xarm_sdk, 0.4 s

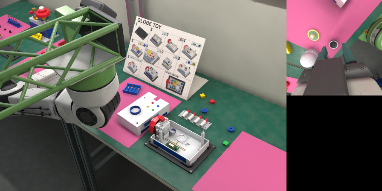R 493 399 58, -1 -1 -100, -59 -81 1, 50. Base. Camera 25 -686 1068, 43 64 -64, 78 -62 -8
arm.set_servo_cartesian([493.4, 399.4, 57.8, 179.4, 0.0, -36.1])
arm.set_gripper_position(453)
base.move(0.0, 0.0, 0.0)

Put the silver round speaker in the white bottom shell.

arm.set_servo_cartesian([491.9, 404.6, 37.4, 179.8, -0.2, -35.7])
